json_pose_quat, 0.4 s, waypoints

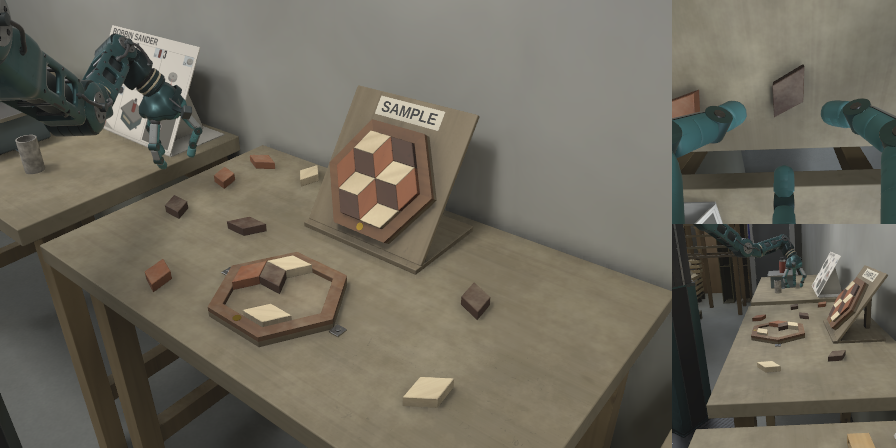R 291 517 143, 0 0 -100, -100 -1 0, 66, tips 0 -42 152, 36 21 152, -36 21 152. Base. Camera 307 -878 747, 21 83 -51, 96 -27 -4
{"arm": {"position": [0.291, 0.517, 0.143], "rotation": [0.000, -0.711, 0.703, -0.001], "gripper": 0.066, "thumb": [0.000, -0.042, 0.152], "index": [0.036, 0.021, 0.152], "middle": [-0.036, 0.021, 0.152]}, "base": [0.000, 0.000, 0.000]}

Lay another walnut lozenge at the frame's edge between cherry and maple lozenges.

{"arm": {"position": [0.286, 0.528, 0.146], "rotation": [0.000, -0.714, 0.700, -0.001], "gripper": 0.067}}
